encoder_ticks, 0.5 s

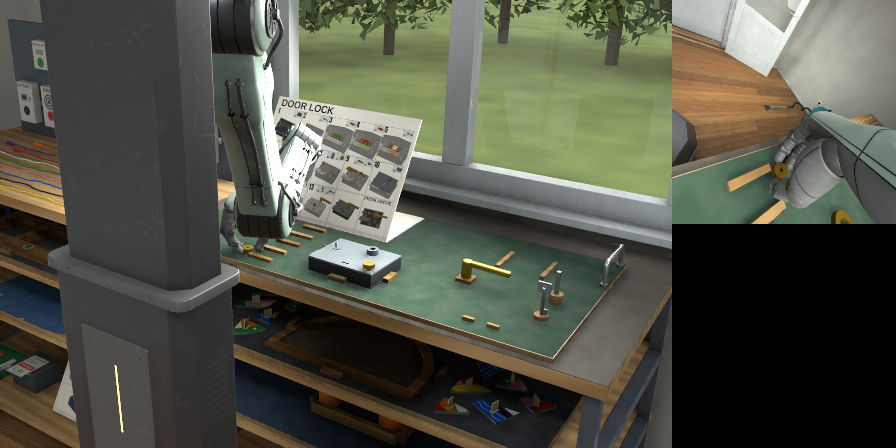R joints -25 21 80 38 -107 -93, 467 305 31, 0 0 -100, -60 80 0, 24, tips 20 32 149, 31 75 150, 8 75 150, -13 48 80. Torso joints 731. Base. Camera -799 -758 735, 78 51 -37, 55 -83 1
1767,2290,2959,2477,835,991,24,20,32,149,31,75,150,8,75,150,-13,48,80,731,0,0,2048

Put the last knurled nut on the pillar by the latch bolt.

1767,2290,2955,2479,838,990,2,20,42,147,31,68,149,8,68,149,-13,49,79,731,0,0,2048
